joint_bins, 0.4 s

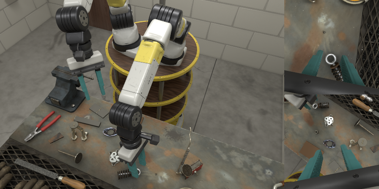R joints -28 23 -15 88 10 56 141, 646 23 1129, 22 25 -94, 74 -67 0, 45. L joints -1 49 -6 68 -20 56 91, 768 247 945, 13 21 -97, 99 -11 11, 43. Camera 1056 382 1722, -60 -26 -76, -40 92 0

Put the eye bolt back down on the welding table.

128 128 128 128 128 128 128 104 122 101 126 145 129 139 127 101
